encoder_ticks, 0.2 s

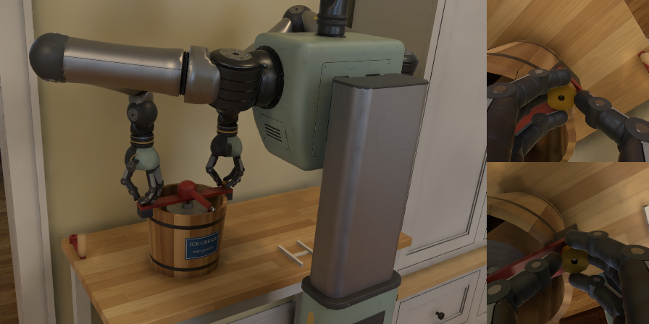R joints 106 -1 -118 110 -58 5 -48, 388 45 231, 0 0 -100, -40 -92 0, 22, tips 0 -14 143, 23 7 142, 0 25 147, -23 7 142. L joints 102 63 -119 129 -73 -7 18, 388 304 231, 0 1 -100, 72 70 0, 23, tips 0 15 143, 23 -6 143, 0 -26 147, -23 -6 142. Torso joints 851. Base. Camera -790 783 806, 78 -53 -35, -54 -84 6
3252,2033,704,3296,1384,2110,1502,22,0,-14,143,23,7,142,0,25,147,-23,7,142,3210,2763,699,3511,1217,1969,2249,23,0,15,143,23,-6,143,0,-26,147,-23,-6,142,851,0,0,2048

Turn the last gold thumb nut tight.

3213,2058,741,3292,1337,2087,1809,7,0,2,135,23,7,142,0,2,140,-23,6,142,3223,2747,680,3510,1226,1969,1925,8,0,-1,135,23,-6,142,0,-3,140,-23,-5,142,852,0,0,2048
